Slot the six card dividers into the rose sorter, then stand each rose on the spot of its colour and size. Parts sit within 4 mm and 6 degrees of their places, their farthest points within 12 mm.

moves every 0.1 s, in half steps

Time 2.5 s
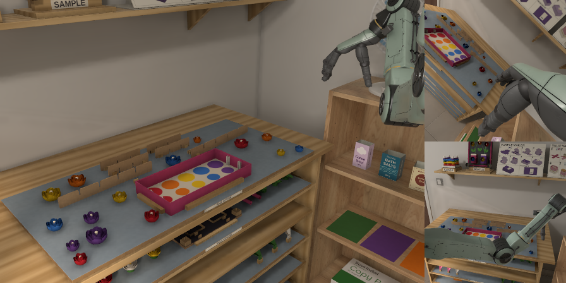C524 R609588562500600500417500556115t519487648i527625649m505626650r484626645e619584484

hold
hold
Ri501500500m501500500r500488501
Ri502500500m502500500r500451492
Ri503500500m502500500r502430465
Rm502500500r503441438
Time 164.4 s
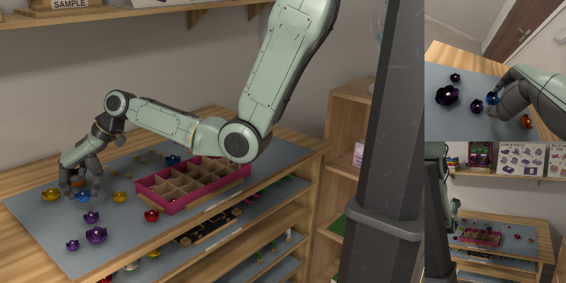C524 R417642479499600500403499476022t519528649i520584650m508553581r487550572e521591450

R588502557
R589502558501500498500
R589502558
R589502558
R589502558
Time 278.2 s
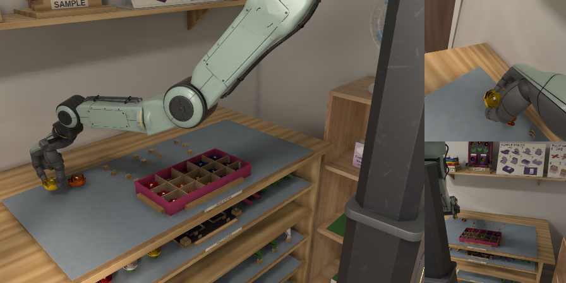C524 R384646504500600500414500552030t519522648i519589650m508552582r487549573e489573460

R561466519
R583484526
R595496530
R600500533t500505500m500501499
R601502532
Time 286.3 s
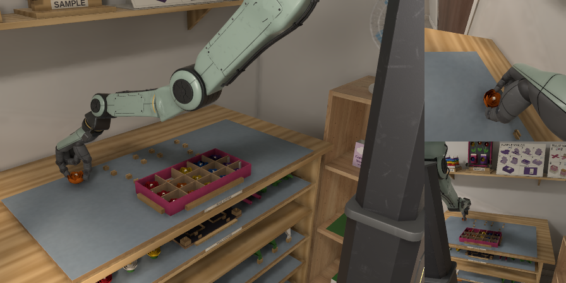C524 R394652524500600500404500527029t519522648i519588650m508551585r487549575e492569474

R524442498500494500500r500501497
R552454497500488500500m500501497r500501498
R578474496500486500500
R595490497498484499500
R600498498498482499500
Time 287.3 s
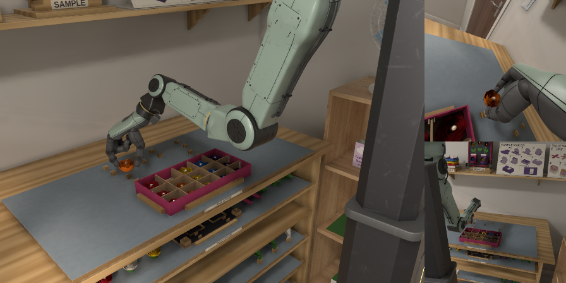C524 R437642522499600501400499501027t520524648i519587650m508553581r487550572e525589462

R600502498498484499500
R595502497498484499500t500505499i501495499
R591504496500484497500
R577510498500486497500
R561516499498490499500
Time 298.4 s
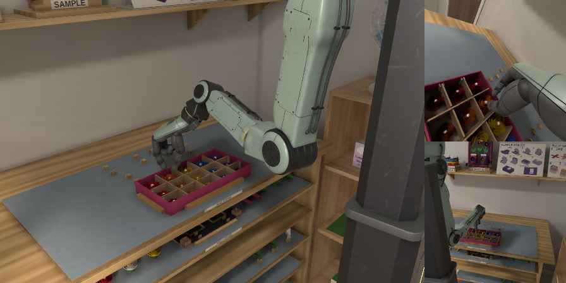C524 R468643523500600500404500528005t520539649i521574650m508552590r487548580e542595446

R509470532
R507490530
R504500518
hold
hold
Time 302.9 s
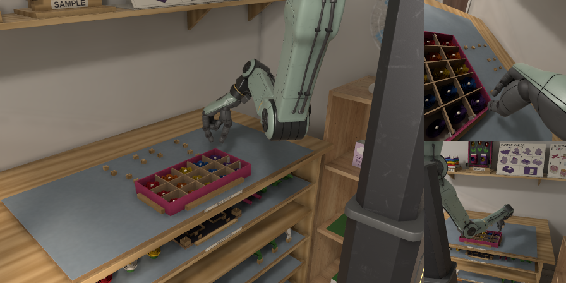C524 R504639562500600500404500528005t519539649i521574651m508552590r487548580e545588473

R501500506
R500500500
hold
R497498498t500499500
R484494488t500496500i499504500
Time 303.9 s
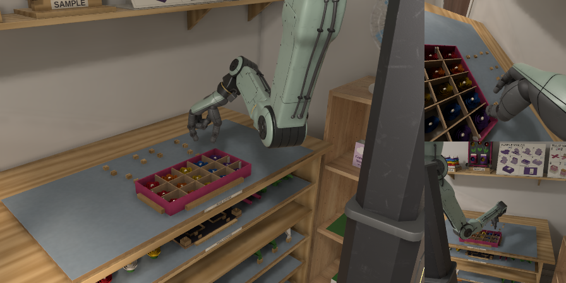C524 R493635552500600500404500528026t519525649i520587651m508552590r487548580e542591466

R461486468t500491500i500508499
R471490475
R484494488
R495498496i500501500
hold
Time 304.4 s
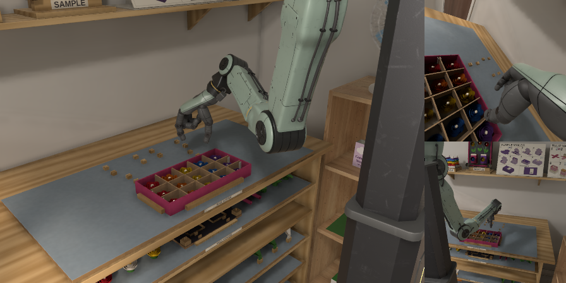C524 R486632547500600500404500528038t519516649i520595650m508552590r487548580e541592463

hold
hold
hold
hold
hold
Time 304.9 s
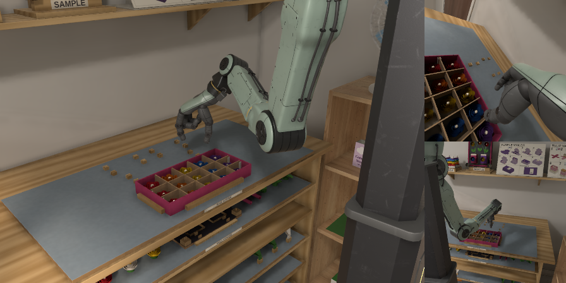C524 R486632547500600500404500528039t519516649i520596650m508552590r487548580e541592463

hold
hold
hold
hold
hold
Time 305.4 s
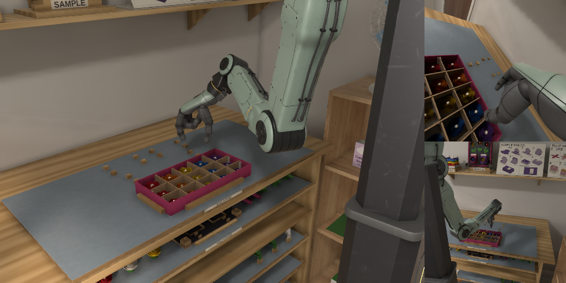C524 R486632547500600500404500528039t519516649i520596650m508552590r487548580e541592463

done
